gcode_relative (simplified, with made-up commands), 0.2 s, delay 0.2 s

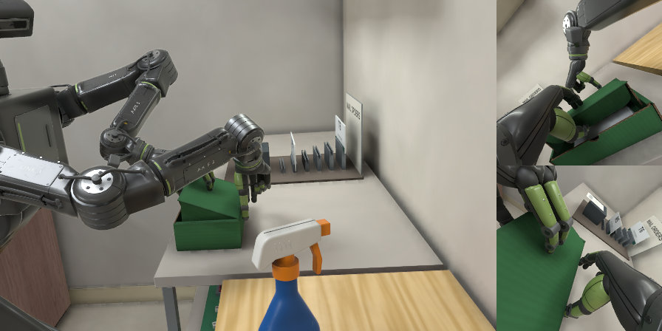R 580 -30 875, -1 0 -100, 9 100 0, 88, tips 15 -5 124, 24 98 125, 6 98 125, -10 40 66, -21 39 60. L 460 -15 910, 47 -1 -88, -88 1 -47, 40, tips 15 -26 125, 23 -82 125, 6 -81 125, -10 -40 63, -22 -40 57. Base. Camera 632 -1008 1272, -4 96 -29, 100 3 -7

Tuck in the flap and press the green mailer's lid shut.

T1 G91 G1 X0.0 Y0.0 Z0.0 A0.0 B0.0 C0.0 S88.5
T2 G91 G1 X0.0 Y0.0 Z0.0 A0.0 B0.0 C0.0 S26.8
